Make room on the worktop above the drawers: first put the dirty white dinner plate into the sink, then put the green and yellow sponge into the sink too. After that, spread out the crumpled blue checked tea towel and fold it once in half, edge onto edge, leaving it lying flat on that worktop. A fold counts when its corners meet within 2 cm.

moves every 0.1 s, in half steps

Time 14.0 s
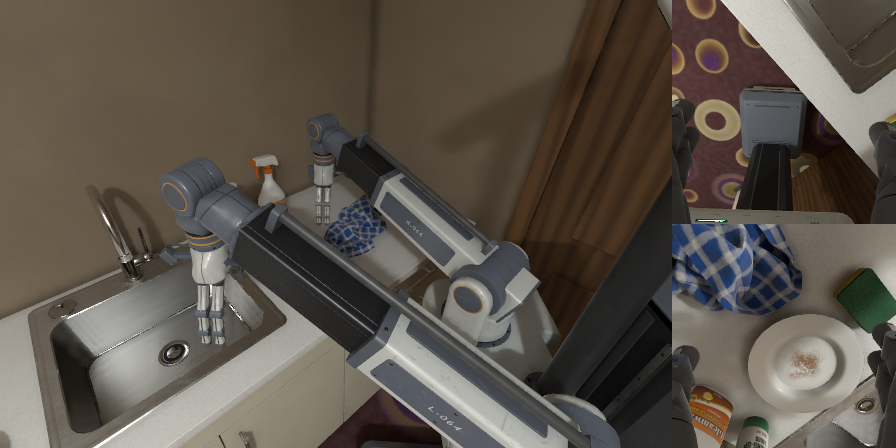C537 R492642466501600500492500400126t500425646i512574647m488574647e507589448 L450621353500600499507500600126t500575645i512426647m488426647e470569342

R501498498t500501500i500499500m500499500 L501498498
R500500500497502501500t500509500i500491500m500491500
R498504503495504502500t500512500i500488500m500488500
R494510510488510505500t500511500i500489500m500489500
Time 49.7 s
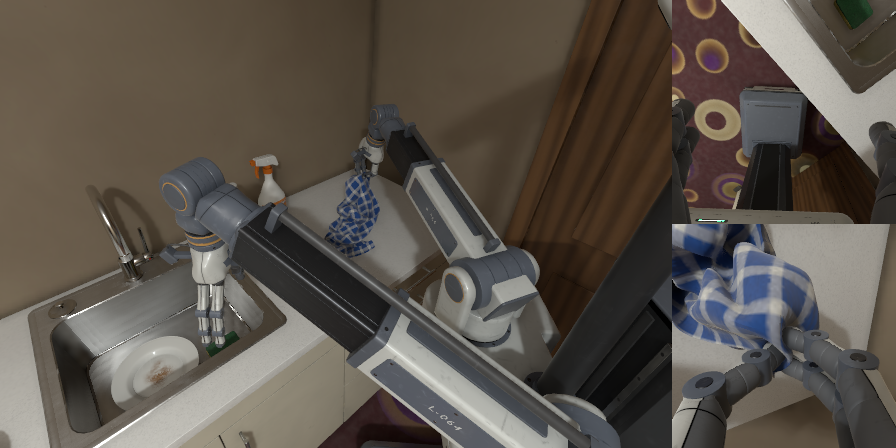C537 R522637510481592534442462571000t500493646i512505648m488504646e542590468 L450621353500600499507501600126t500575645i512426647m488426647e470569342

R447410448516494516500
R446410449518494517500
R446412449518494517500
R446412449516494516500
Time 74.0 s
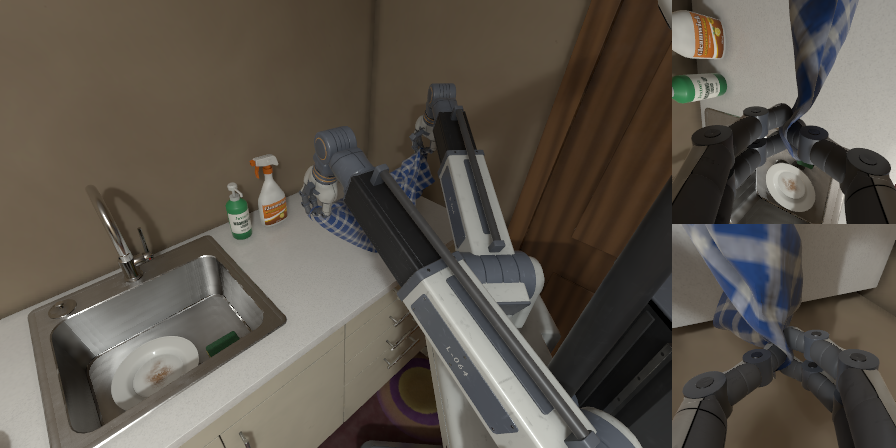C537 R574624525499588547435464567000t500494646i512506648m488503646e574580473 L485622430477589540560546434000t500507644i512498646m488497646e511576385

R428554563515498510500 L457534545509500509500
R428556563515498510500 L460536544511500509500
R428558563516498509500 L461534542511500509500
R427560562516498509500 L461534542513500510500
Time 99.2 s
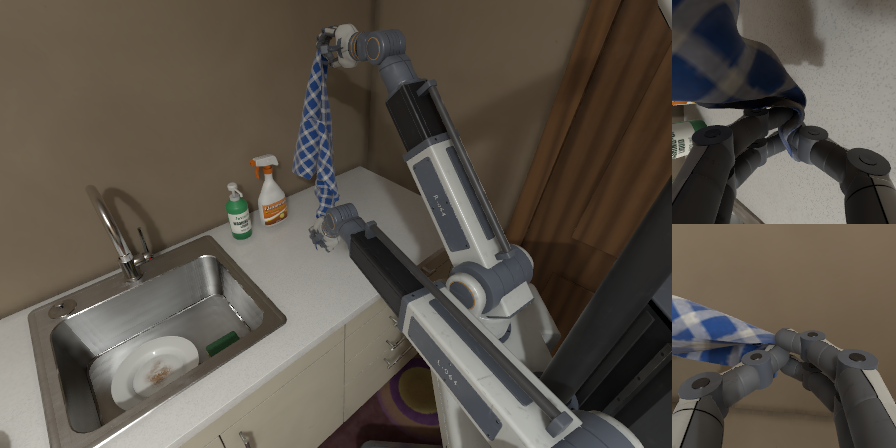C537 R493539500446513583489401508000t500495643i512502645m488503646e536549434 L486670458471577557556562445000t500507644i512498646m488498646e515623400

hold
hold
hold
hold
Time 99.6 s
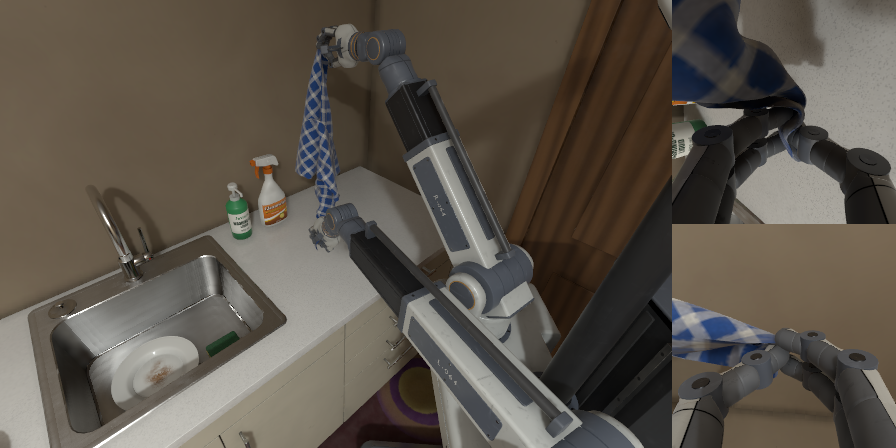C537 R493539500446513583489401508000t500495643i512502645m488503646e536549434 L486670458471577557556562445000t500507644i512498646m488498646e515623400

hold
hold
hold
hold
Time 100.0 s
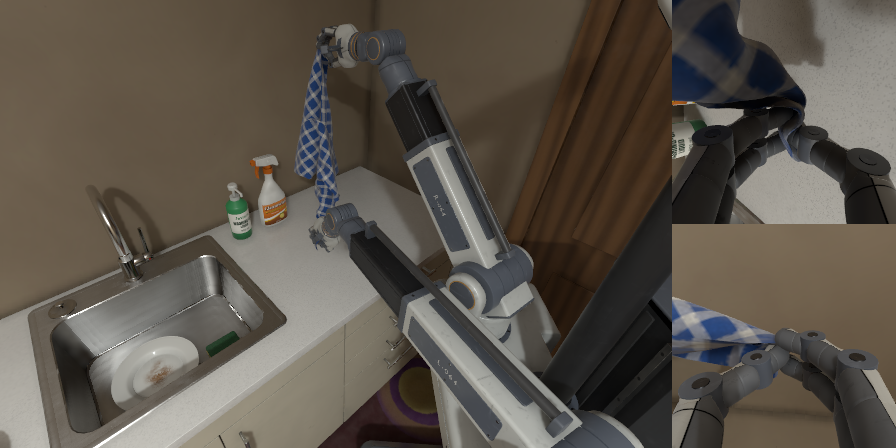C537 R493539500446513583489401508000t500495643i512502645m488503646e536549434 L486670458471577557556562445000t500507644i512498646m488498646e515623400

hold
hold
hold
hold
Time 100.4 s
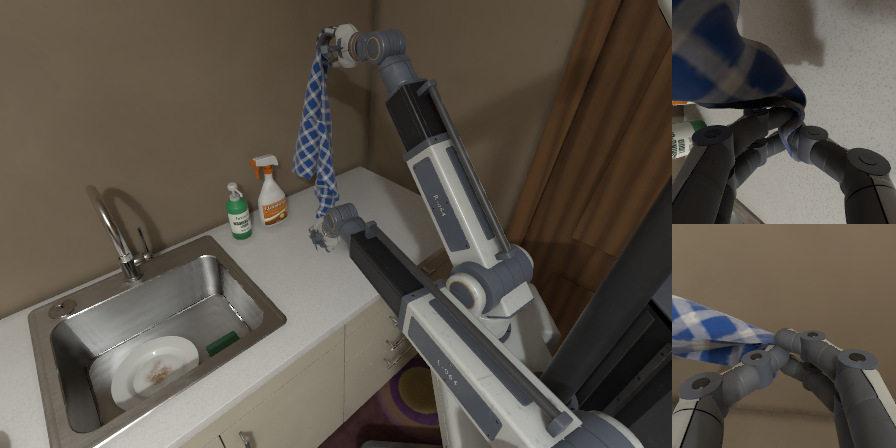C537 R493539500446513583489401508000t500495643i512502645m488503646e536549434 L486670458471577557556562445000t500507644i512498646m488498646e515623400

hold
R516502500501502498500 L500490491
R534508505503504495500 L503480483
R558520514503508490500 L505466471497500501500
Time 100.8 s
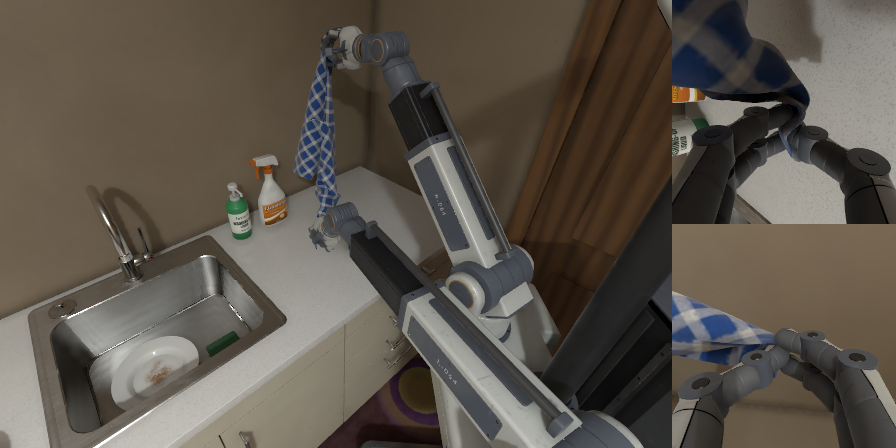C537 R497541501447513584487401507000t500495643i512502645m488503646e538550434 L486668456471577557556562445000t500507644i512498646m488498646e515621399

R580530521503512486500 L508456461
R597536524503516481500 L508450452496500500500
R603538521502518480500 L508446449496500500500
R605536517501518478500 L508444449496500500500
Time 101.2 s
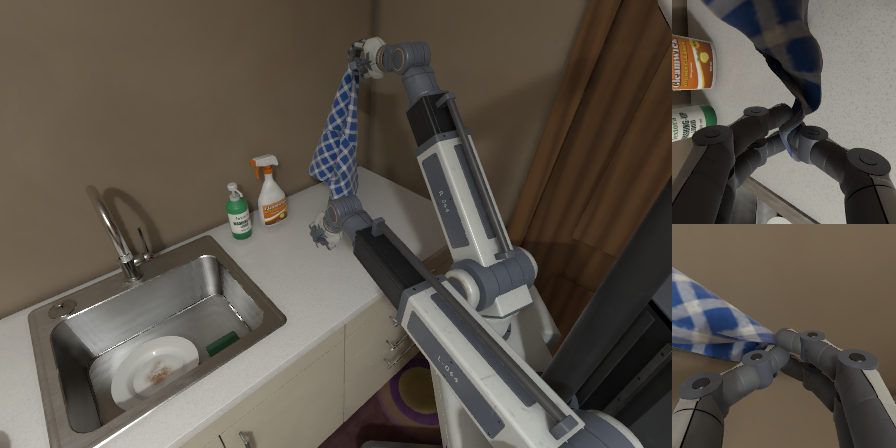C537 R517549505459518589475403508000t500495643i512502645m488503646e548555434 L487658447471579555556560443000t500507644i512498646m488498646e516613392

R607536514501518478500 L508442449496498500500
R609534510501518478500 L507444447496498500500
R610532508501518478500 L507444447496500500500
R610530504501518478500 L509444448496500500500
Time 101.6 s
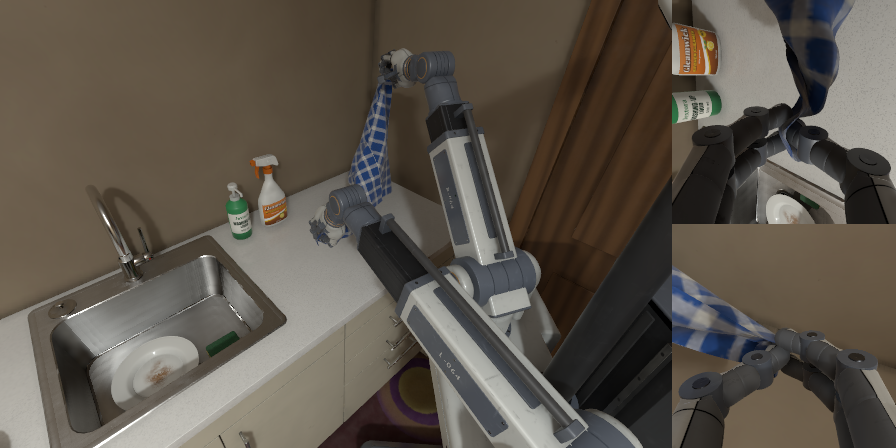C537 R539557508472523593461408511000t500496642i512502646m488504646e559560433 L489647436471580552556558441000t500507644i512498646m488498646e518603383

R608530498499518477500 L508442449496500500500
R608532496496520475500 L508444449496498500500
R604534494491522475500 L509446450496498500500
R589536492484522475500 L513452457496500500500
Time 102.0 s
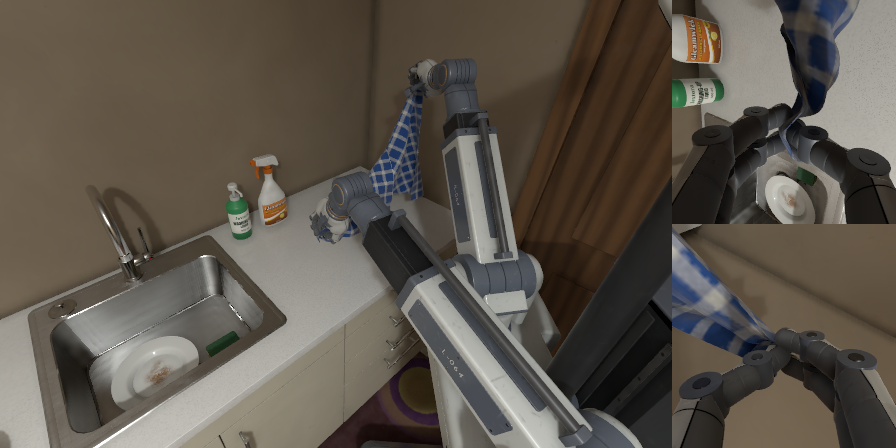C537 R559563507487529595450416519000t500496642i512502646m488504646e569563431 L490638427471582550557557440000t500507644i512498646m488498646e520594376

R574538491479524477500 L512458466497500498500
R560536490476524477500 L511466472497500498500
R555534487473524478500 L509472475
R552528485472522480500 L511472476498500499500
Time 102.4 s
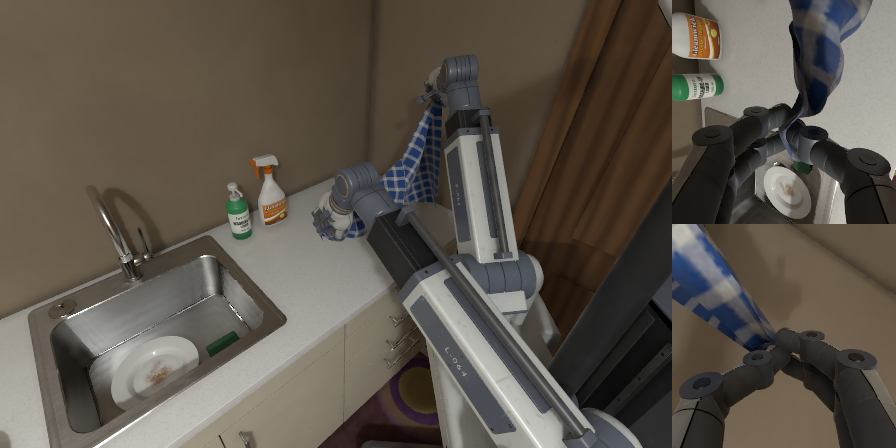C537 R574572504510547588442431543000t500496642i512502646m488504646e570562433 L492630421472583548557555439000t500507644i512498646m488498646e521588371

R549524482471522482500 L510474478498500499500
R548520479469520481500 L510474478497500498500
R550516475469520481500 L510474478
R551512474469520483500 L511472476498500499500
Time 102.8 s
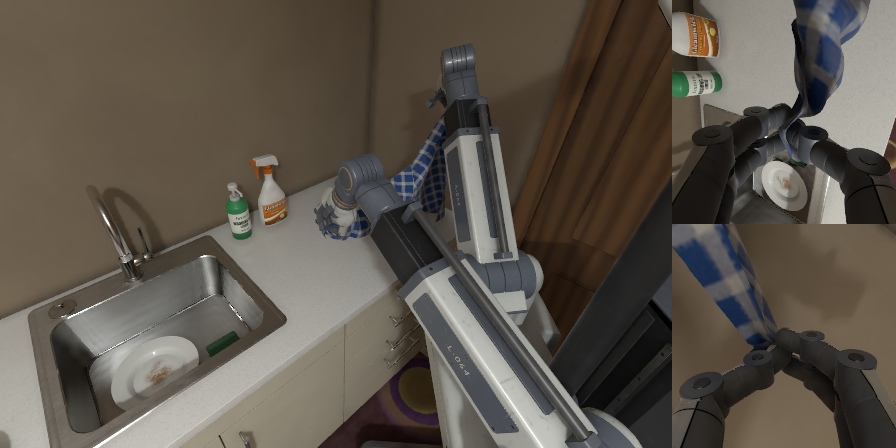C537 R585577500528561574442450564000t500497642i512502646m488504646e569558437 L495625417473584547558553438000t500507644i512498646m488498646e523583368

R551510469468518484500 L511472476498500499500
R553508466466518483500 L511474476497500498500
R554504464466518483500 L511472476
R555500459467518482500 L511472476498500499500
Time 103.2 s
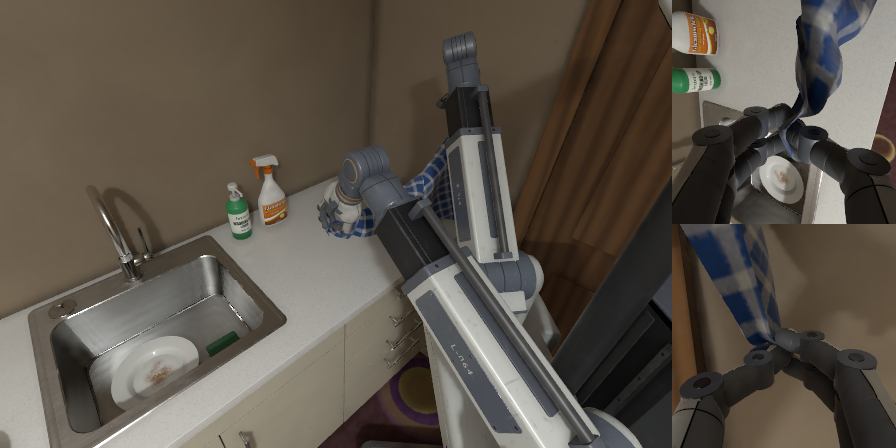C537 R596579492543573553447473580000t500497642i512502646m488504646e570553441 L497620412473585545558552437000t500507644i512498646m488498646e524579365

R556496453469518483500 L512470475498500499500
R559490448468518484500 L513468473497500498500
R561488444467514486500 L514468471496500500500
R558510450474504497500 L510480474496500500500
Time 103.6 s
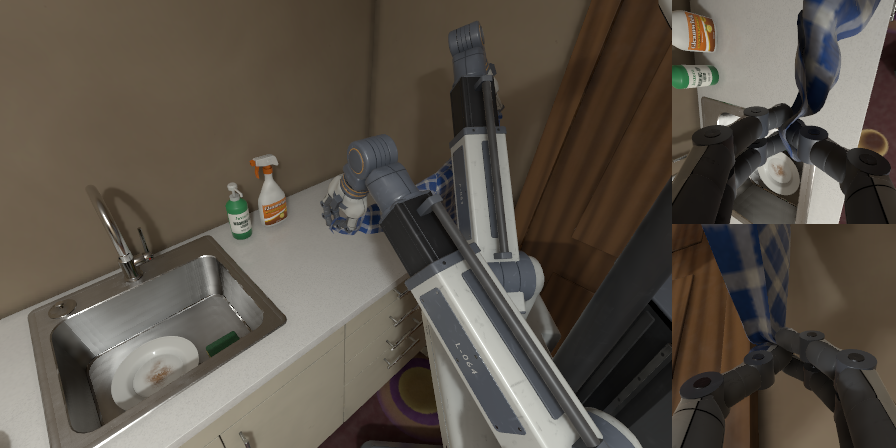C537 R607579481555578531454497589000t500497642i512502646m488504646e573549445 L499614407474586543558550436000t500507644i512498646m488498646e526574362

R551538457483494511500 L506494476497500498500
R535562474492486523500 L501510482497500498500
R517572491500480530500 L495520488497500498500
R506576501507478533500 L491526495
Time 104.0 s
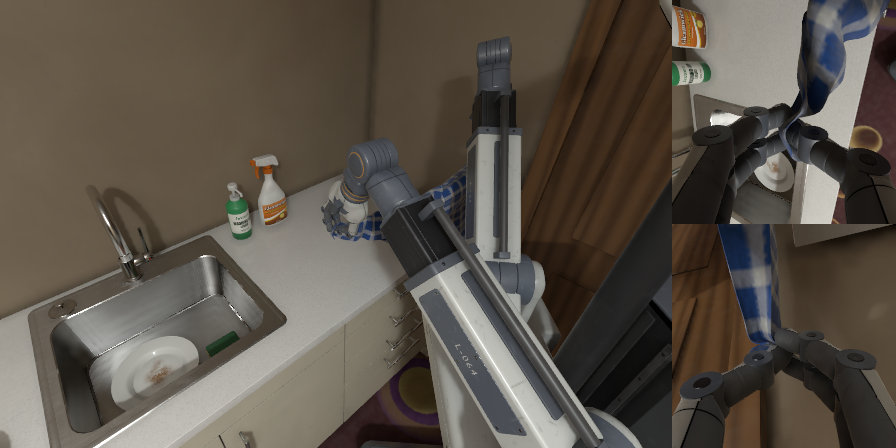C537 R613590477541586532447494584000t500497642i512501646m488504647e585555440 L499616404475587541559548435000t500507644i512498646m488498646e526574360

R500576509508478532500 L489526499496500500500
R483578523506480531500 L484526505
R463576539505482528500 L475526511496498500500
R440564554503486520500 L466520520
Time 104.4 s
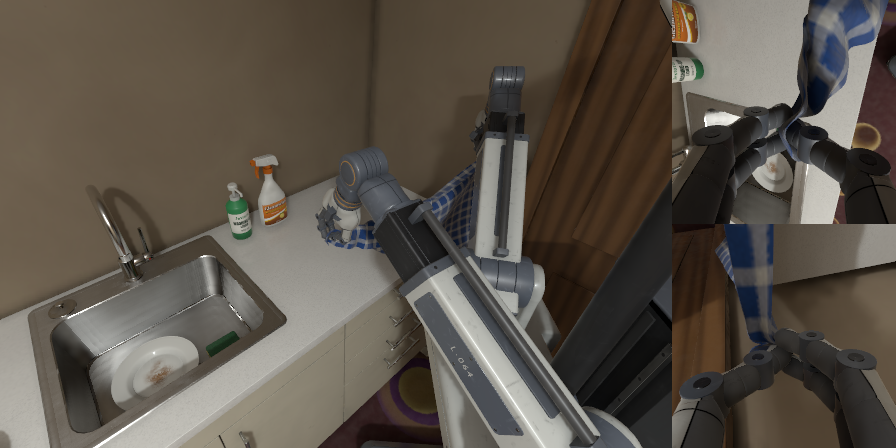C537 R608608484515590540438476575000t500497642i512501645m488504647e594567439 L495622406475589539560546434000t500507644i512498646m488498646e523578362

R428550563502490513500 L460516526497500498500
R418544569501492510500 L458512527
R418544569502494508500 L459512528497500501500
R421544568502494508500 L459512528497500501500
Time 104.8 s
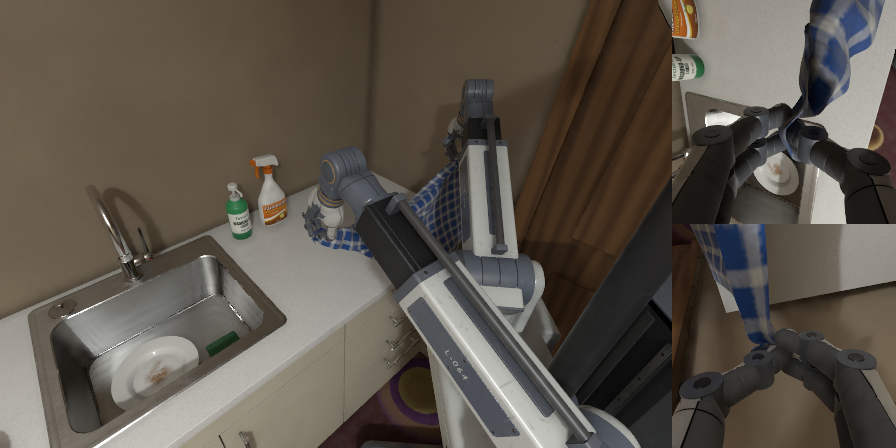C537 R592618498507591542436472572000t500497642i512501645m488504647e586575450 L487626412475590537560544433000t500507644i512498646m488498646e516580369

R422544566502494508500 L461512529497500501500
R420544565501494510500 L458516530
R421546564502496508500 L457518531501498503500
R423548565502496508500 L456522530503498504500
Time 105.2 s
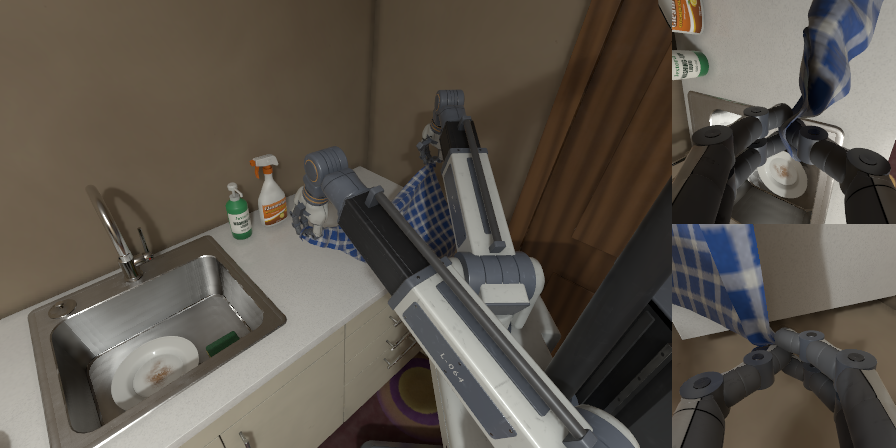C537 R576628513501590543435468569000t500497642i512501645m488504647e577582462 L479630419475590536560544433000t500507644i512498646m488498646e508582376

R422550562502496508500 L455522532504500505500
R423552560502496508500 L454526534504500505500
R421552559505496507500 L455528537506500506500
R421554559505498507500 L455530537505500507500
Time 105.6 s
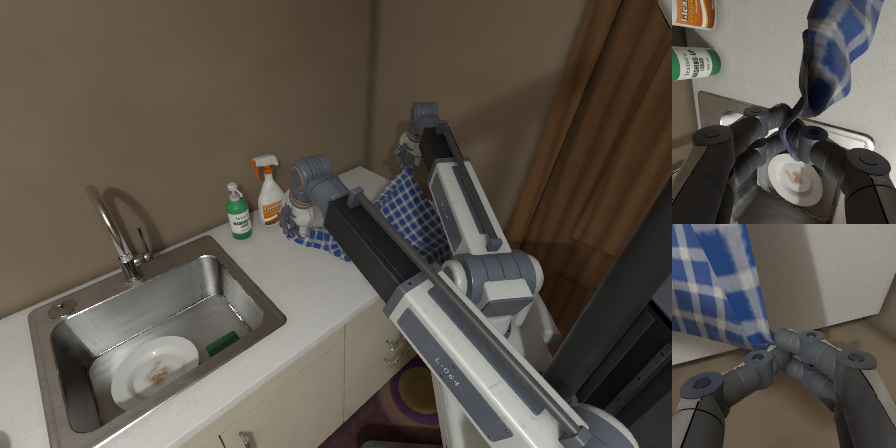C537 R560639526496589544435464567000t500497642i512501645m488504647e566591474 L469636427472588539559548435000t500507644i512498646m488498646e501587382

R422554558505498507500 L452532537507500508500
R424556559505498507500 L452534537509500509500
R424556559505498507500 L452534537510500508500
R424556559505498507500 L452534537510500508500
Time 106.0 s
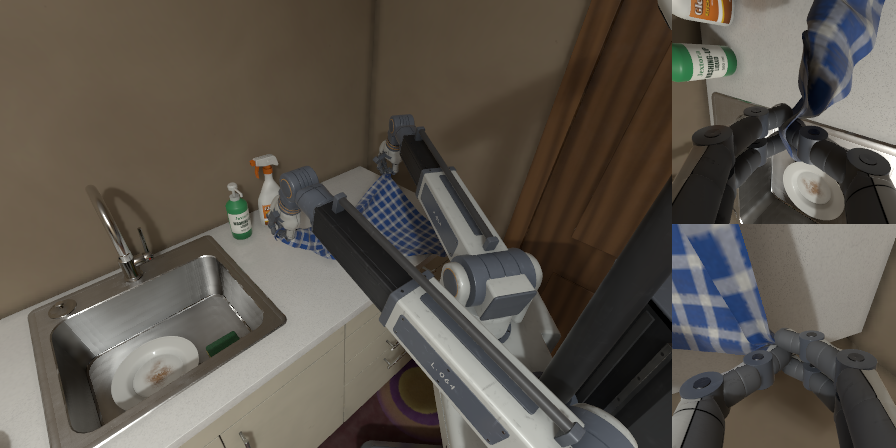C537 R546650538492588547436460566000t500497642i512501645m488504647e555601485 L461642434468584543556554437000t500507644i512498646m488498646e495595388

R422556558505498507500 L451534539510500508500
R422556558505498507500 L451534539509500509500
R424556559505498507500 L451534539507498508500
R424556559505498507500 L454532538507498508500
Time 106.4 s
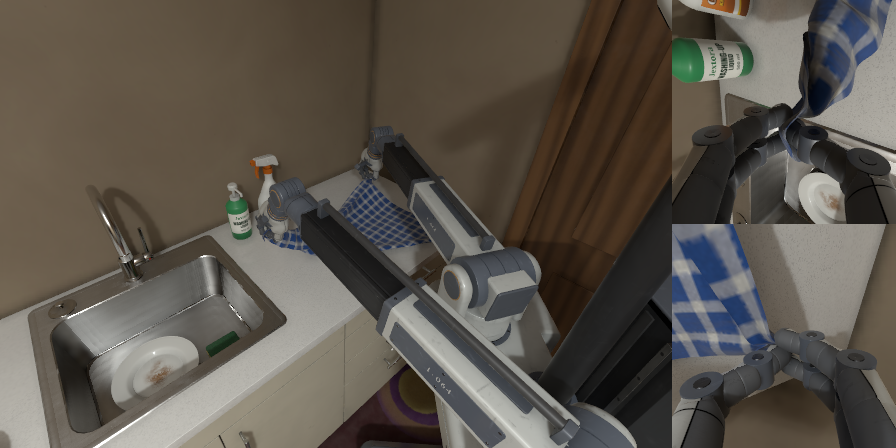C537 R529664552487586549438454563000t500497642i512501645m488504647e544612496 L449651444463580547553560441000t500507644i512498646m488498646e488603394

R424556559505498507500 L454532538510500508500
R426552555505498507500 L455532537510500508500
R432548552 L456530533508500507500
R448536540503500504500 L468522525506500506500
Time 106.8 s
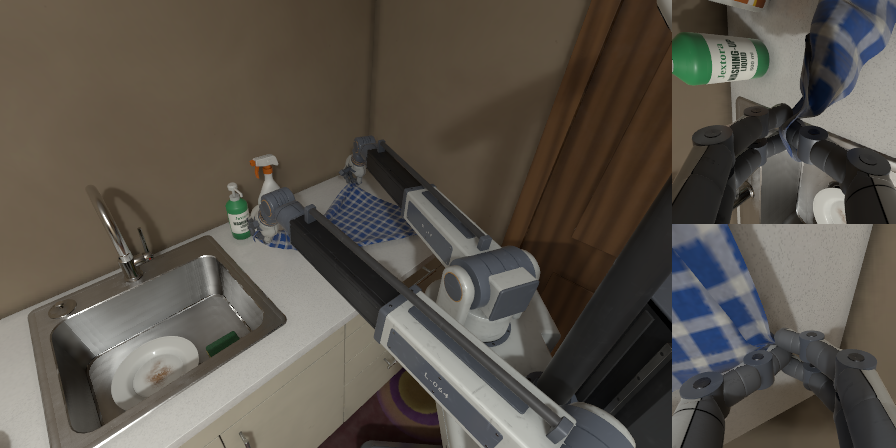C537 R514675564484584551439451562000t500497642i512501645m488504647e533622507 L440658452459575552550566444000t500507644i512498646m488498646e481611400

R468522525503500504500 L478514515504500505500
R485510510 L490504506
hold
hold
hold
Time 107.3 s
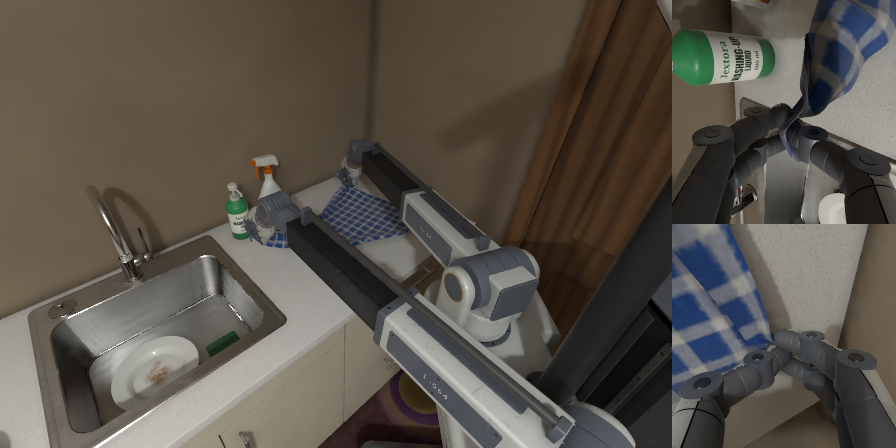C537 R511678566483584552439449561000t500497642i512501645m488504647e529626511 L438659454458574553549567445000t500507644i512498646m488498646e479614402

hold
Rt500523485i500479487m500475485
Rt500514491i500488492m500485491
Rt500496500i500506499m500503498
Rt500482503i500519501m500516500
Rt500479504i500522502m500518500
Rt500481504i500518502m500516501
